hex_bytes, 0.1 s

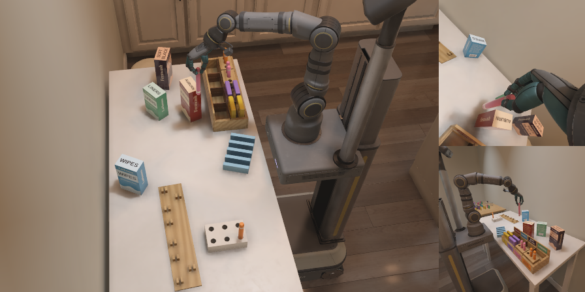R -70 1060 1251, -1 100 1, -99 -1 -15, 8, tips 13 27 104, 18 46 105, 3 49 105. Base. Camera 1373, 0 76 65, 100 -1 0

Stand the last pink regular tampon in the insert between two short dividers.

6FE75A827800800800FFF800800800800800800800800800800800800
